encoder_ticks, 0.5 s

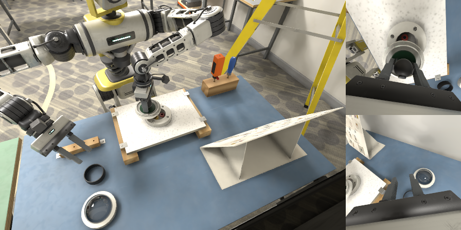R joints 52 91 -54 123 -86 39 -5, 451 -292 201, 62 44 -64, 58 -82 0, 33. L joints 108 12 -106 116 101 -72 -30, 306 -7 132, 0 0 -100, 76 -64 0, 48. Torso joints 408. Base. Camera 814 -197 705, -54 34 -77, 53 85 1
2640,3080,1439,3443,1065,2488,1988,33,3275,2188,843,3370,3194,1227,1703,48,408,0,0,2048

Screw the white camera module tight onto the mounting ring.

2641,3081,1439,3444,1067,2489,1987,33,3269,2258,803,3367,3176,1241,1628,38,407,0,0,2048
